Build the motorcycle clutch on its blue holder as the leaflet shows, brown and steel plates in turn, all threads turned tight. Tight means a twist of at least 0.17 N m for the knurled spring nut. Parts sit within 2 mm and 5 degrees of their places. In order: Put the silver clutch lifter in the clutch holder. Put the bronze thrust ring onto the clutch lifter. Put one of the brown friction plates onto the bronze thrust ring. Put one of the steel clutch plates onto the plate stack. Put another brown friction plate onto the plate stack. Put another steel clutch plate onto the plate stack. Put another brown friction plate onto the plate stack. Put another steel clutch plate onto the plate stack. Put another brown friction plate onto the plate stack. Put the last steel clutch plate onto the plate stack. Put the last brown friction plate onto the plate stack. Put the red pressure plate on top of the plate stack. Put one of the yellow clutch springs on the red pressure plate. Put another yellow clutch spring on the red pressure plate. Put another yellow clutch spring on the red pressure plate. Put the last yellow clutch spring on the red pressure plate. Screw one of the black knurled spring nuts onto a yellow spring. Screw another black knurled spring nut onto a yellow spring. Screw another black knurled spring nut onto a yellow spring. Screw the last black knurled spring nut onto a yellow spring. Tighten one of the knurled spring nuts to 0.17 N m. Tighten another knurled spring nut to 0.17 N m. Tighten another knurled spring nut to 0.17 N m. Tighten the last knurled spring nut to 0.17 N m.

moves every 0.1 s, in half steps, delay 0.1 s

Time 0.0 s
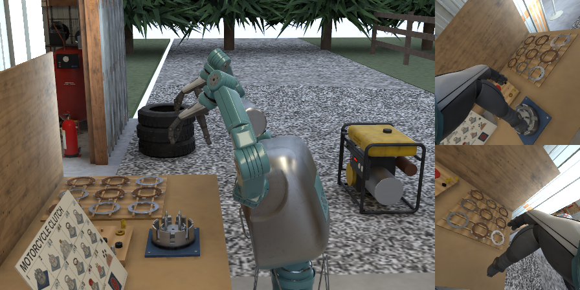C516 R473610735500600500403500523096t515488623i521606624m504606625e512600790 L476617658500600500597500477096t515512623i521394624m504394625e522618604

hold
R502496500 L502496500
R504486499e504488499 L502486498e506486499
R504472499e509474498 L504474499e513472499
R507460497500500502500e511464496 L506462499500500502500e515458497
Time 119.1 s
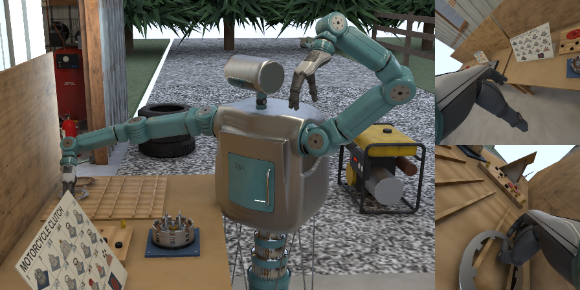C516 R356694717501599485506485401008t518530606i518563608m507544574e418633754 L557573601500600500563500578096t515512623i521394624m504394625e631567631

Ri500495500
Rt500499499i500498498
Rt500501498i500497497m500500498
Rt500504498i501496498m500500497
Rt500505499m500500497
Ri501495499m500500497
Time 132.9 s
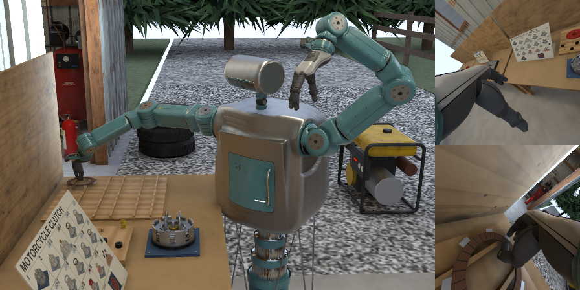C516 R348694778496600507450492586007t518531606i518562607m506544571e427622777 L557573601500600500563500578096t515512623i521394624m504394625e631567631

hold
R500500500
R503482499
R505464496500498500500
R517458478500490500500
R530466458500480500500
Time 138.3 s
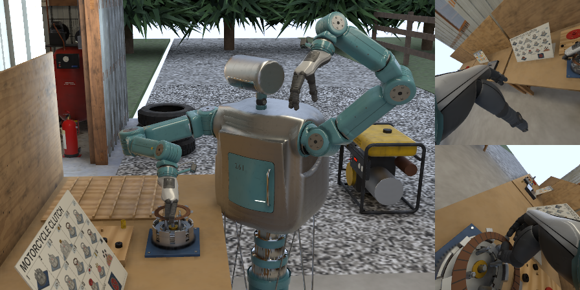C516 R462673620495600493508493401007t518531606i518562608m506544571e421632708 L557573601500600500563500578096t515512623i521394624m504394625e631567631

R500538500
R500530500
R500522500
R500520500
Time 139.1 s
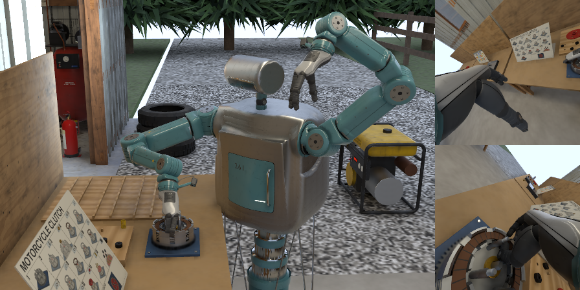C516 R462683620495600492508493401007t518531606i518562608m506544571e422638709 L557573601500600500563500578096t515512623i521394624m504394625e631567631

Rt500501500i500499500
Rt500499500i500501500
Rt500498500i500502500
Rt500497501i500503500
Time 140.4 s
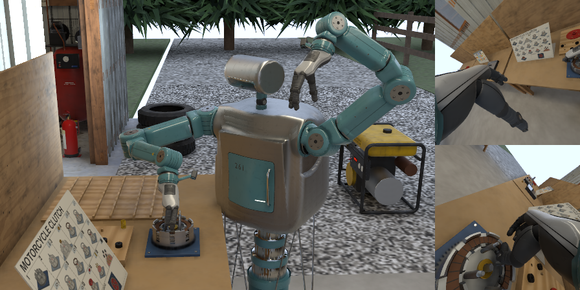C516 R462676620495600492508493401011t518528606i518565608m506544573e421634708 L557573601500600500563500578096t515512623i521394624m504394625e631567631

R500452500m500500501
R500454500
R500456500
R500474500
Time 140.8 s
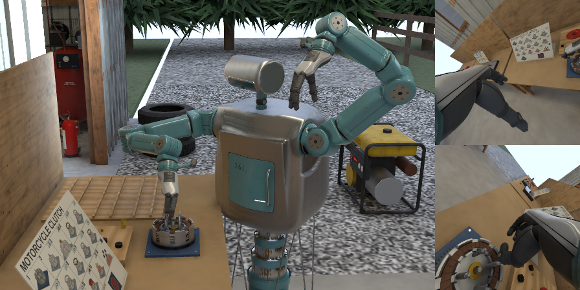C516 R462666620495600492508493401011t518528606i518565608m506543574e420629707 L557573601500600500563500578096t515512623i521394624m504394625e631567631

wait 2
R500500500
hold
Rt500498504i499504505m500500504
Rt500487514i498517515m499504521
Rt502473518i503531517m499525543
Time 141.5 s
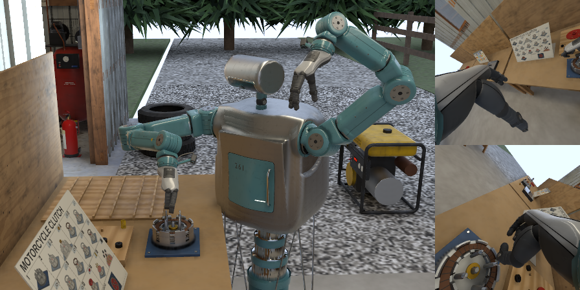C516 R462664620495600493508493401012t518528607i518566609m506543575e420627707 L557573601500600500563500578096t515512623i521394624m504394625e631567631

Rt499468512i506533509m499548544
Rt498473503i506521501m501557528
Rt497485499i504507499m501535509
Ri502503499m501520500
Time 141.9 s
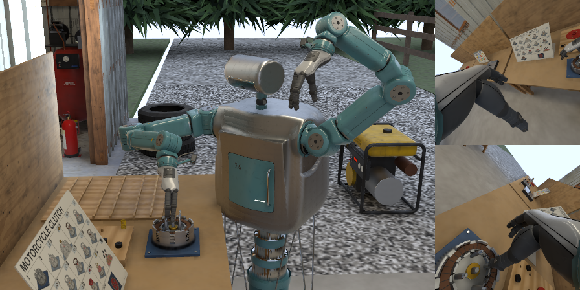C516 R462664620495600493508493401084t517495624i522603625m505586625e420627707 L557573601500600500563500578096t515512623i521394624m504394625e631567631

Rt499497499
hold
hold
hold
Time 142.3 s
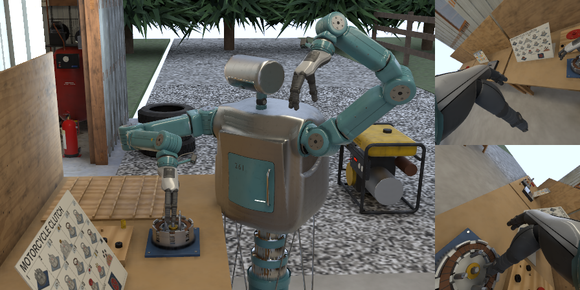C516 R462664620495600493508493401096t516488623i524606624m506606625e420627707 L557573601500600500563500578096t515512623i521394624m504394625e631567631

hold
R477500499500510500500t500506501i500495501m501497500
R451498499501522498500t500513502i500488502m501492501
R430498497501530498500t499517501i500485501m500487500
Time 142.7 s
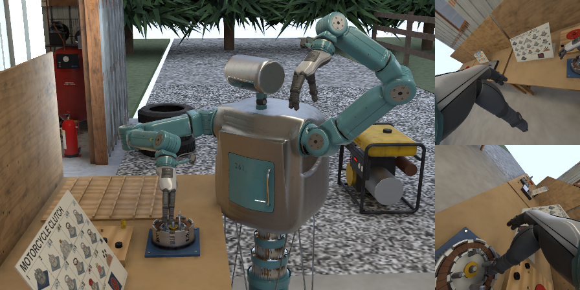C516 R459663620495600493503493400096t516491623i523603625m506604625e420627708 L557573601500600500563500578096t515512623i521394624m504394625e631567631

R420500498501534498500t499514500i500487500m500487500
R417502498499536497500t500512500i500490500m500488500e492492519
R416502497499538497500t500512500i500489500m500488500
R416504497501536498500t500515500i500488500m500488500
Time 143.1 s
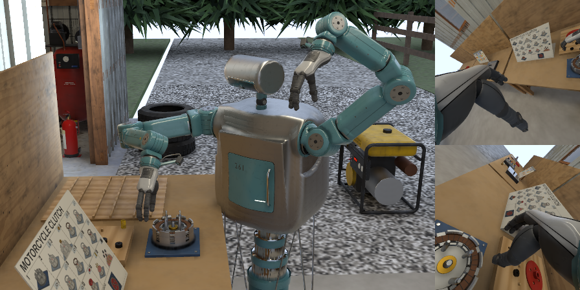C516 R442664620496600494478494403064t515509624i523586626m507589625e419627711 L557573601500600500563500578096t515512623i521394624m504394625e631567631

R416506497501536498500i500489500m500488500
R417508498501536498500t500503500i500495500m500489500
R416510500501538498500t500502500i500495500m500495500
R416512497501538498500t500498500i500499500m500499500
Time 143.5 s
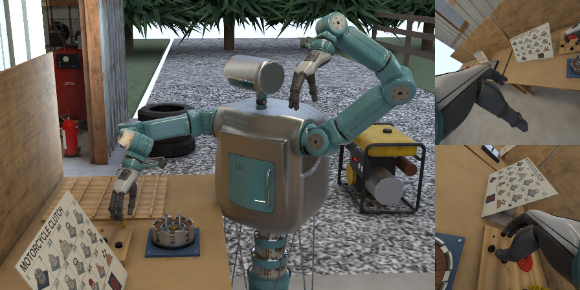C516 R424665619497600497453495412039t515520624i523575626m506574625e418627713 L557573601500600500563500578096t515512623i521394624m504394625e631567631

R416514497501536498500t500505499i500496499m500498499
R417516498501536498500t500501500i500498500m500498500
R417516498501536498500t500505500i500497500
R417516498501536498500t501513498i500493499m500494499e508496477
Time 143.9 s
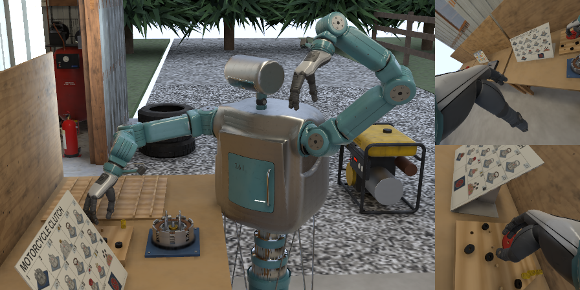C516 R407668619498600499431498428035t515522624i523571625m506572625e419628711 L557573601500600500563500578096t515512623i521394624m504394625e631567631

R417516498500536500500t500502500i500499500m500499500e509494475
R418516497500536500500t500496500i500502500
R418518497501536498500m500503501
R426516497501532498500t500496501
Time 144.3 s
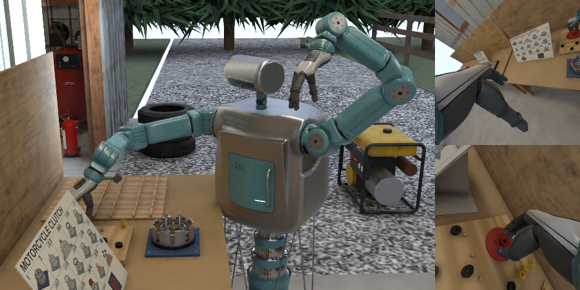C516 R389672618500600500414499449030t515525624i523570625m506570625e421627705 L557573601500600500563500578096t515512623i521394624m504394625e631567631

R441512499500526500500
R467506500499516502500
R488500500
hold
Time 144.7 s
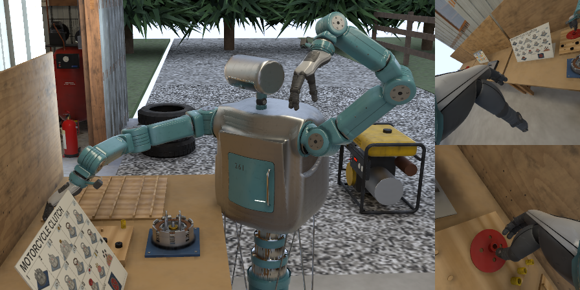C516 R379674618500600500407500463034t515522625i523571625m506572625e425627697 L557573601500600500563500578096t515512623i521394624m504394625e631567631

R500500500
R500504500
R500522500
R498542499
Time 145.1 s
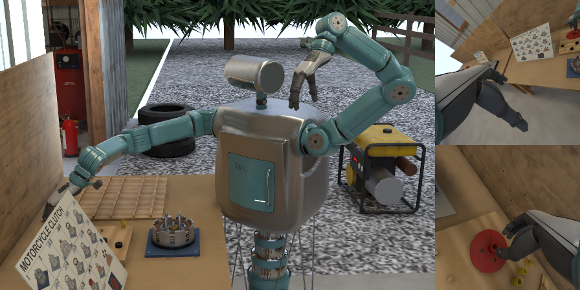C516 R379674618500600500407500463034t515522625i523571625m506572625e425627697 L557573601500600500563500578096t515512623i521394624m504394625e631567631

R499550497
R501544498
R502532501
R500522500
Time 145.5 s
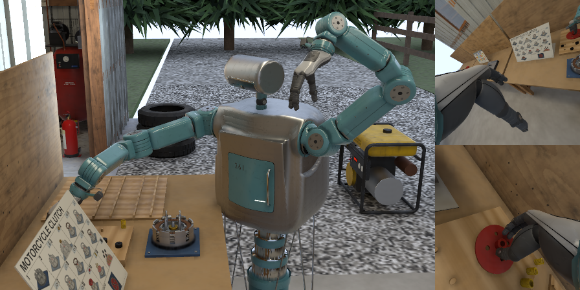C516 R378684618500600500407500463034t515522625i523571625m506572625e426631696 L557573601500600500563500578096t515512623i521394624m504394625e631567631

R500512500
hold
hold
hold
Rt500506500i500496500m500495500
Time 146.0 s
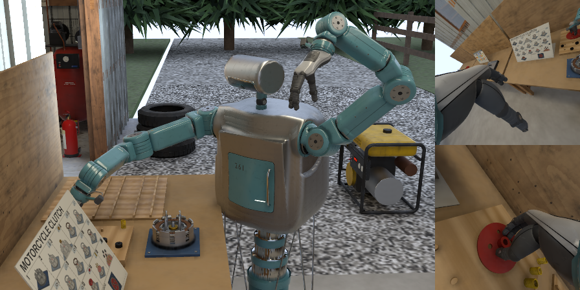C516 R379686618500600500407500463034t515522625i523571625m506572625e427633696 L557573601500600500563500578096t515512623i521394624m504394625e631567631

hold
Rt500506500i500496500m500495500
Rt500501500i500496500m500495500
Ri500496500m500495500
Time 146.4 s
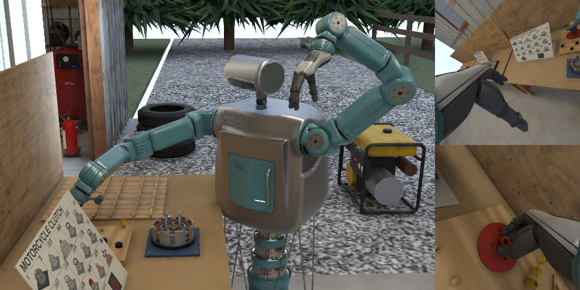C516 R379686618500600500407500463024t515528625i523567625m506566625e427633696 L557573601500600500563500578096t515512623i521394624m504394625e631567631

Ri500496500m500495500
Ri500496500m500500499
Ri500496500
Ri500495500
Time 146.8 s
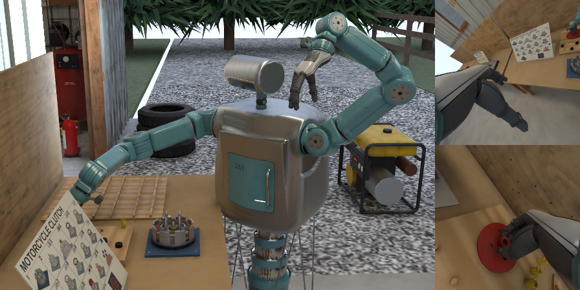C516 R378686618500600500407500463021t515526625i524562625m506564625e427633696 L557573601500600500563500578096t515512623i521394624m504394625e631567631

Rt500507498i500499499m500496499
Rt501512497i499498499m500494499
Rt501510498m500496500
Rt501509498i499496499m500496499
Rt501510497m499495498
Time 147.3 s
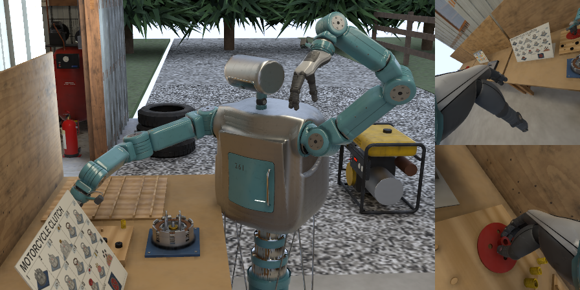C516 R379686618500600500407500463018t516529624i523562625m506562625e427633696 L557573601500600500563500578096t515512623i521394624m504394625e631567631

Rt501511497i500495498m499494498
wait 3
R500490500
R500470500
R501454498500498500500
R504444501
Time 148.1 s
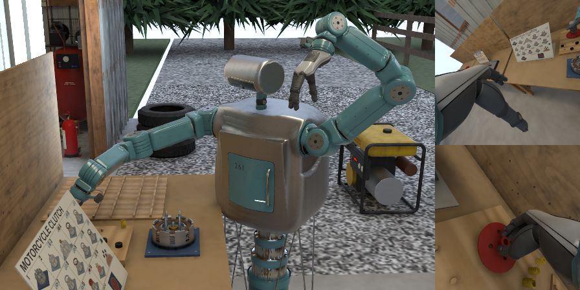C516 R378684618500600500407500463018t516529624i524561625m506562625e426632697 L557573601500600500563500578096t515512623i521394624m504394625e631567631

R518448502500492500500t500512497i499495499m500493497e485472519
R539458509500484500500t500513497
R561468513501474498500t501515496i498494498m500492496
R577474514501468498500
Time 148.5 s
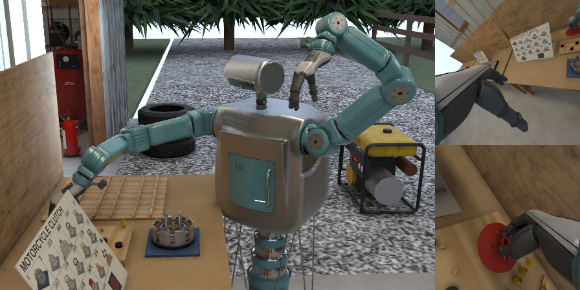C516 R383674619499600500410499457018t515529624i524561625m506562625e423627701 L557573601500600500563500578096t515512623i521394624m504394625e631567631

R584478514500464500500t501516496i499493498m500491497
R586480516500464500500m500491497
R586480518501464498500
R587482517501462498500
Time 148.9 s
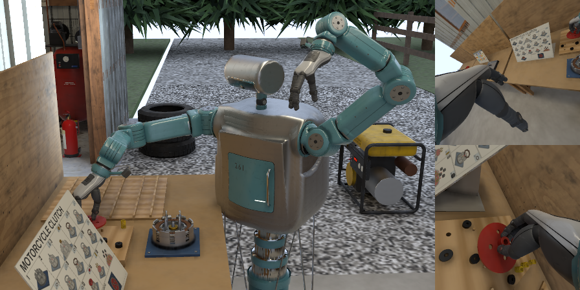C516 R399668622499600500423499436017t515529624i524561625m506562625e419627711 L557573601500600500563500578096t515512623i521394624m504394625e631567631

R587482517501462498500e491492528
R587484517501462498500e493492522
R587486517501464498500e495494518
R586488516501464498500
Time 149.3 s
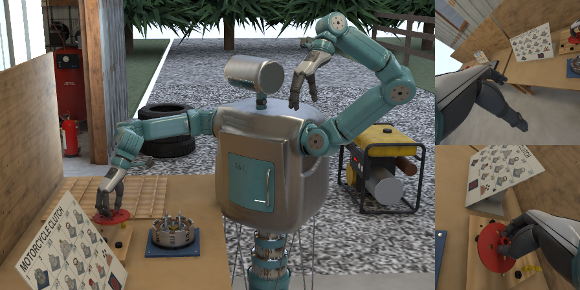C516 R418665626499600500443500418017t515529625i524561625m507562625e417626717 L557573601500600500563500578096t515512623i521394624m504394625e631567631

R586490516501464498500
R587494517501462498500
R586494516498464499500
R586496516498464499500
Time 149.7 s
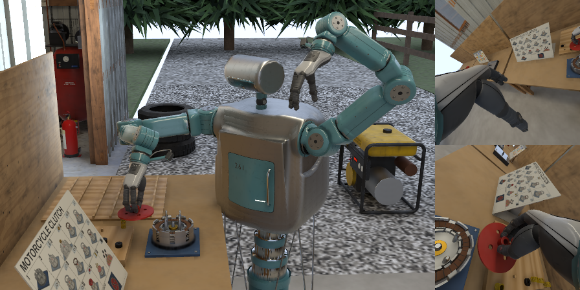C516 R436663629499600500467500406017t515529625i524561625m507562625e416626719 L557573601500600500563500578096t515512623i521394624m504394625e631567631

R583498516501464498500
R583500516501464498500e502496489
R572500514500470500500
R556500510500476500500m499490495
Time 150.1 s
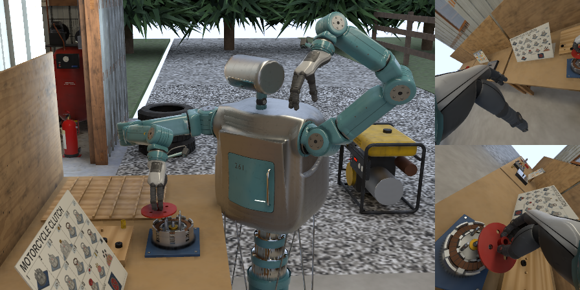C516 R454663633500600500493500400017t515529625i524561625m507562625e417626718 L557573601500600500563500578096t515512623i521394624m504394625e631567631

R536500507501484498500
hold
R504500501
hold
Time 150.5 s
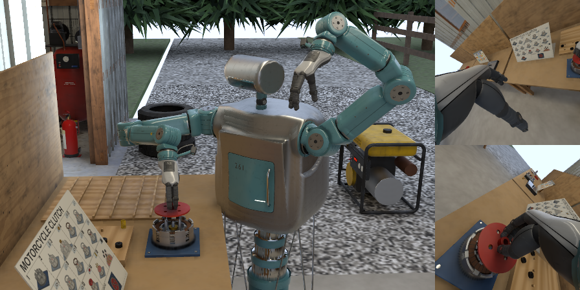C516 R462663634500600500505500400017t515529625i524560625m506562625e417626716 L557573601500600500563500578096t515512623i521394624m504394625e631567631

hold
R500506500499506502500
R501512498501510503500
R503518499
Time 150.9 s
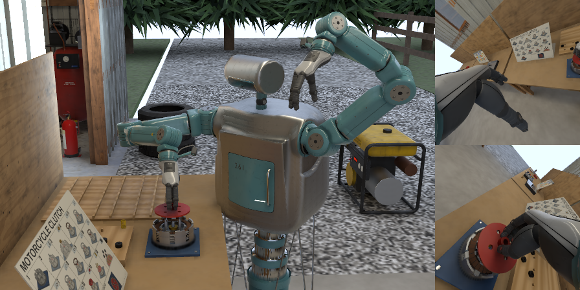C516 R462664634499600500502500400017t515529625i524560625m506562625e417627716 L557573601500600500563500578096t515512623i521394624m504394625e631567631

R501520498
R500524500
R499524502500502500500
R499530502
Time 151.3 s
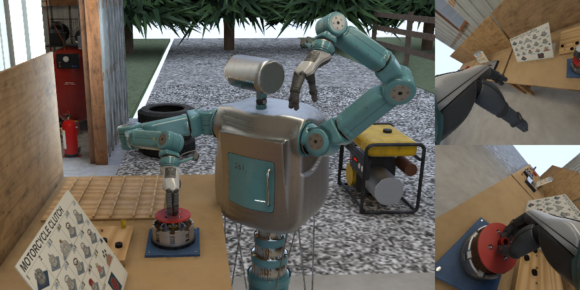C516 R463669634499600500500500400017t515529625i524560625m506562625e418629715 L557573601500600500563500578096t515512623i521394624m504394625e631567631

R500534500
R500534500
R500526500
R500514500
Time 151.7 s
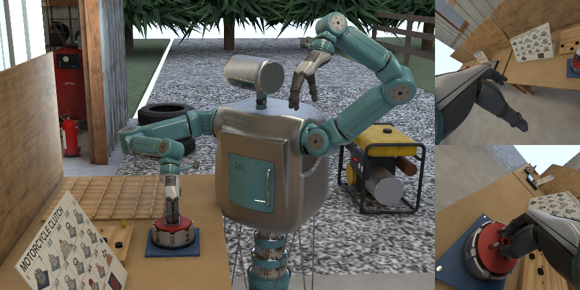C516 R463675634499600500500500400017t515529625i524560625m506562625e418633716 L557573601500600500563500578096t515512623i521394624m504394625e631567631

hold
hold
R502500501t501512496i499495498m500493497
Rt500504499i500498499m500498499
Rt500499500i500501500m500501500
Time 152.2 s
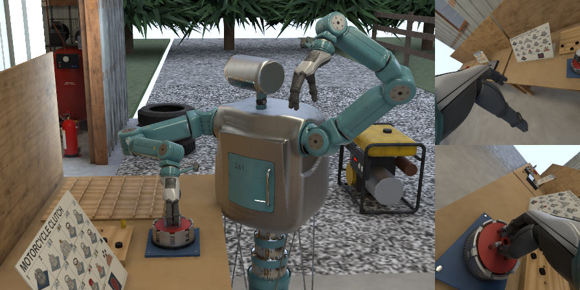C516 R462677634499600500500500400017t515529625i524560625m506562625e418634716 L557573601500600500563500578096t515512623i521394624m504394625e631567631

Rt500499500i500502500m500501500
Rt500499500i500502500m500502500
Rt500498500i500503500m500502500
Rt500497500i500504500m500503500
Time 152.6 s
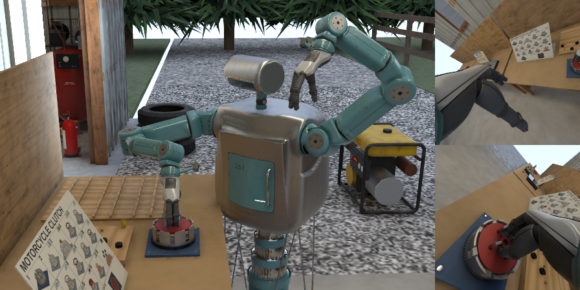C516 R463677634499600500500500400022t515527625i524562625m506564625e418634716 L557573601500600500563500578096t515512623i521394624m504394625e631567631

Rm500502500
Rt500499500i500503500
Ri500501500
Ri500499500
Ri500500501
R500498500t500501500m500501500
R500484500i500501500
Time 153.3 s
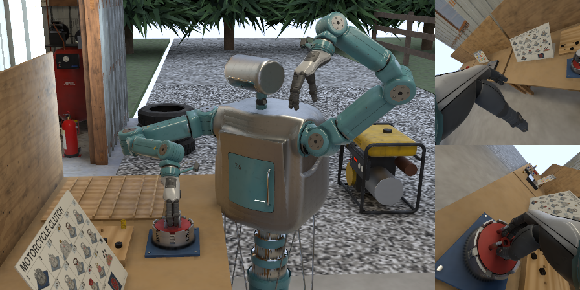C516 R463676634499600500500500400027t515524625i524566625m506566625e418634716 L557573601500600500563500578096t515512623i521394624m504394625e631567631

R500466500t500502500
R500458500
R500460500
R498460499e496470495
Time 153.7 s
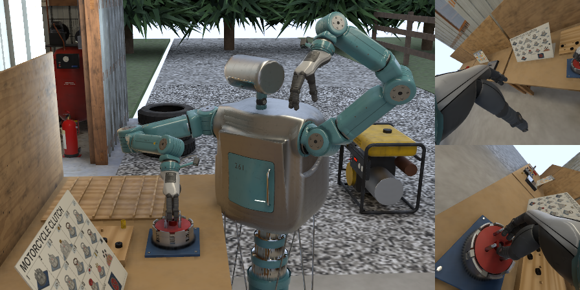C516 R463671634499600500500500400026t515526625i524567625m506567625e418631716 L557573601500600500563500578096t515512623i521394624m504394625e631567631

R500462500e498472496
R500476500
hold
R500500500
